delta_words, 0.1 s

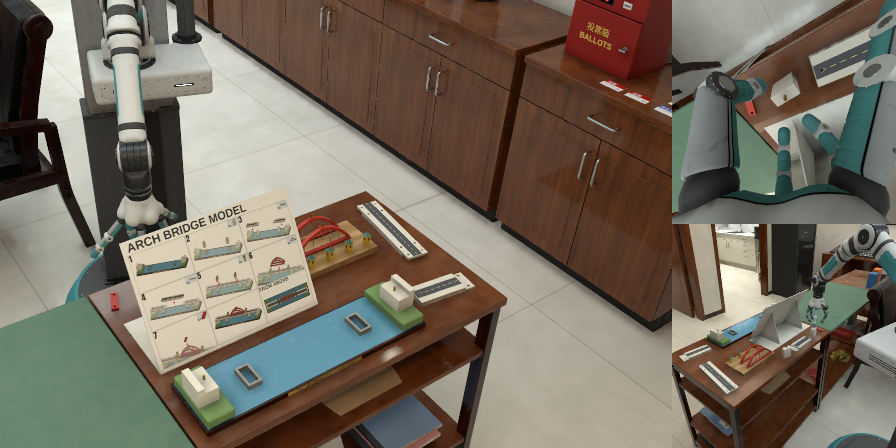R -398 1187 1529, 0 100 0, 72 0 -70, 58, tips 0 -44 147, 113 -37 129, 19 27 147, -19 27 147, -113 -37 129. Base. Camera 1310, 3 58 81, 100 -5 0

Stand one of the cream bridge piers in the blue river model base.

R right 3 down 22 near 7 cw 1 close 12t500511499i500500500m498496499r502496499l500500500
